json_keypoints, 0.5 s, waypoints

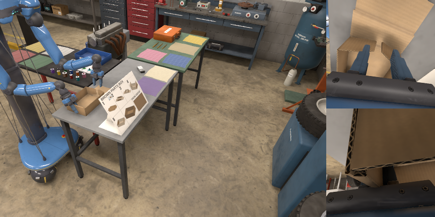R 519 18 25, 52 1 -85, -3 100 -1, 14. L 500 299 97, -1 -14 -99, 97 22 -4, 45. Base. Camera 1579 -882 1093, -29 72 -62, 91 42 6
{"right": {"points": [456.2, 17.4, 127.3, 519.5, 1.2, 25.2, 518.6, 35.0, 24.8]}, "left": {"points": [500.9, 315.8, 216.1, 531.8, 306.6, 96.1, 468.4, 292.0, 98.5]}, "base": [0.0, 0.0, 0.000]}

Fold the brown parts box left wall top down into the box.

{"right": {"points": [456.3, 16.5, 123.1, 521.7, 2.7, 22.4, 520.9, 32.0, 22.1]}, "left": {"points": [497.3, 371.6, 207.8, 522.9, 344.6, 90.8, 477.7, 319.8, 98.2]}, "base": [0.0, -0.1, 0.000]}
